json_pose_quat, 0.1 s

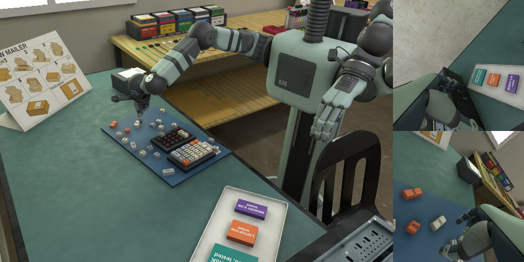R 516 -381 68, 0 0 -100, -61 -79 0, 32, tips 12 9 105, 13 70 106, 6 37 62, -8 34 55. L 440 280 309, 0 0 -100, -100 0 0, 81, tips 13 10 103, 18 -89 104, 3 -89 105, -11 -90 102. Base. Camera 1069 533 686, -57 -62 -55, -74 67 2
{"right": {"position": [0.516, -0.381, 0.068], "rotation": [0.002, 0.946, -0.325, 0.001], "gripper": 0.032, "thumb": [0.012, 0.009, 0.105], "index": [0.013, 0.070, 0.106], "middle": [0.006, 0.037, 0.062], "ring": [-0.008, 0.034, 0.055]}, "left": {"position": [0.440, 0.280, 0.309], "rotation": [0.000, 0.707, -0.707, -0.001], "gripper": 0.081, "thumb": [0.013, 0.010, 0.103], "index": [0.018, -0.089, 0.104], "middle": [0.003, -0.089, 0.105], "ring": [-0.011, -0.090, 0.102]}, "base": [0.000, 0.000, 0.000]}

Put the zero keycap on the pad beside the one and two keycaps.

{"right": {"position": [0.518, -0.408, 0.053], "rotation": [0.002, 0.915, -0.404, 0.004], "thumb": [0.013, 0.009, 0.105]}}
